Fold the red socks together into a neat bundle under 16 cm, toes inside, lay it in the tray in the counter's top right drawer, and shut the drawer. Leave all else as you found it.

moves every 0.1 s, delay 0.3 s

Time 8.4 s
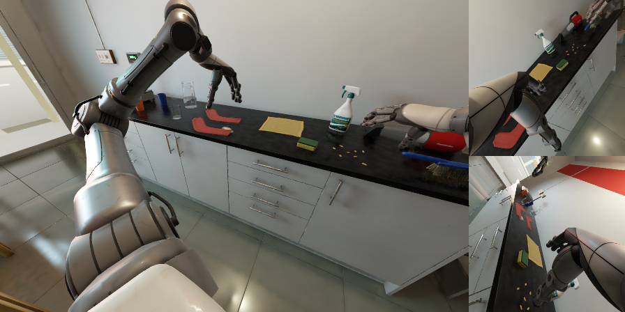C535 R623566357511583554435465568104t509490633i525612635m507613635r489613631e629547228 L488542383500600500425500434104t509510633i525388635m506387635r489387631e403547347 E549534

R531523457482498502500e501507496
R526519458484498502500e502506497
R521516460485497503500e501504499
R517514463487497503500e501506500
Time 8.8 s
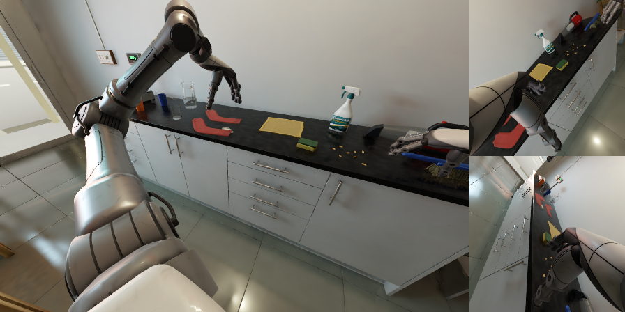C535 R639578338510595528435485574104t509490633i525612635m507613635r489613631e631549224 L488541383500600500425500434104t509510633i525388635m506387635r489387631e403547347 E549534

R514510467489497503500
R511509471490497503500
R508506476492497503500
R506504481494497502500
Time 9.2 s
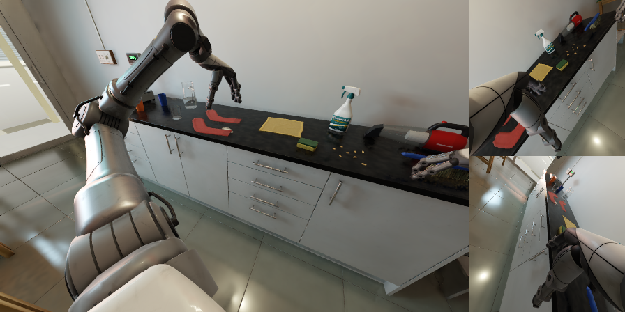C535 R646585322504599510432496573104t509490633i525612635m507613635r489613631e632552221 L488542383500600500425500434104t509510633i525388635m506387635r489387631e403548347 E549534

R504503485496498502500
R503502490497499501500
R501500495
hold
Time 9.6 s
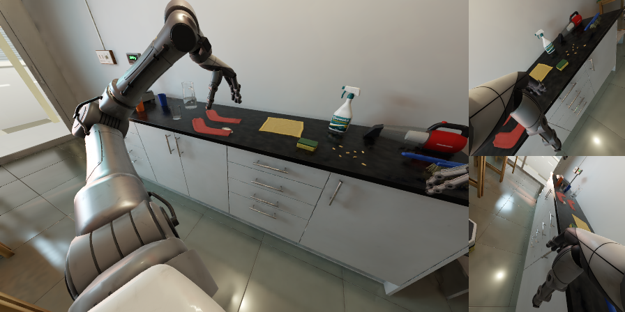C535 R649588313500600501429499570104t509490633i525612635m507613635r489613631e632552220 L488542383500600500425500434104t509510633i525388635m506387635r489387631e403547347 E549534

hold
hold
hold
hold
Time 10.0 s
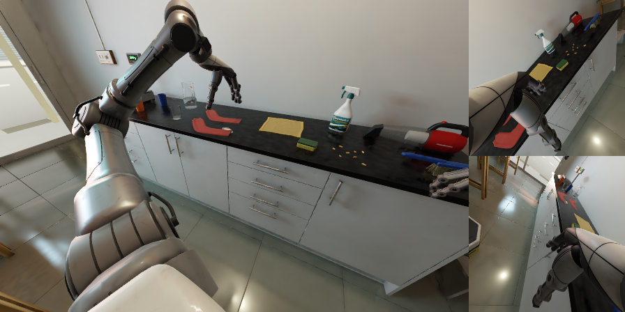C535 R649588312500600500429500570104t509490633i525612635m507613635r489613631e632552220 L488542383500600500425500434104t509510633i525388635m506387635r489387631e403547347 E549534

R499499497
hold
hold
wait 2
Le506504505
